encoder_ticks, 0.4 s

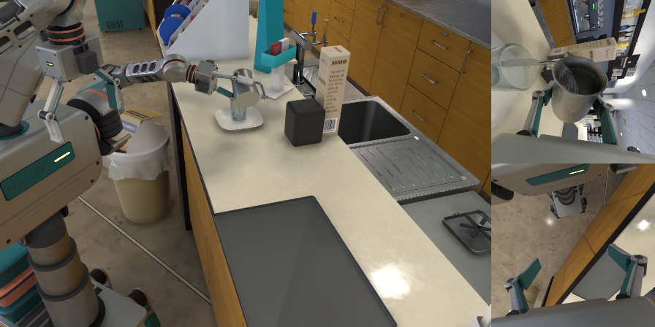R joints 152 2 -97 63 -90 147 -170, 343 7 346, 0 0 -100, 0 100 0, 144. L joints 99 137 -75 139 -122 41 91, 375 638 164, 95 25 -20, 27 -30 92, 79. Torso joints 328. Camera 987 -488 785, -39 71 -59, 87 48 1
3782,2070,944,2761,1029,3721,117,144,3171,3601,1194,3630,664,2511,3078,79,328

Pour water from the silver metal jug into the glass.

3782,2070,945,2762,1029,3721,117,144,3183,3604,1187,3630,671,2505,3089,70,328
